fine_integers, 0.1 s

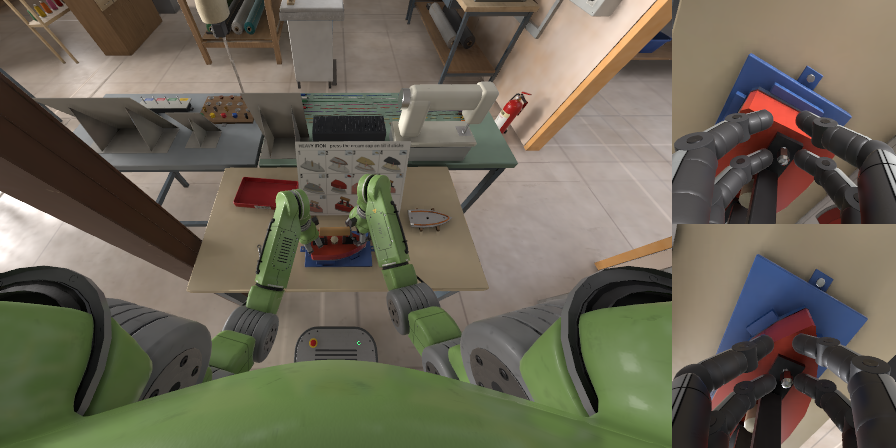R 467 -77 92, -6 10 -99, -86 -50 0, 14, tips 18 -15 146, 18 15 147, -18 16 147, -18 -15 147. L 442 88 91, 6 -10 -99, 86 51 0, 17, tips 18 16 147, 18 -17 147, -18 -17 147, -18 17 147. Base. Head 0 60. Camera 100 0 820, 50 0 -87, 0 -100 0
46659,-7668,9175,-26686,15328,1550,1401,1842,-1522,14637,1842,1479,14659,-1842,1581,14657,-1842,-1508,14683,44243,8818,9109,15113,26420,-872,1715,1842,1644,14651,1842,-1671,14661,-1842,-1700,14670,-1842,1696,14698,0,0,0,7,10494

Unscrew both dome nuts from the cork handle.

45730,-7908,9134,-21654,21551,1252,1498,1842,-1519,14651,1842,1494,14674,-1842,1559,14641,-1842,-1532,14697,45116,8942,9151,21615,21678,-1243,1641,1842,1669,14645,1842,-1602,14663,-1842,-1624,14663,-1842,1658,14698,-8,19,5,11,10471
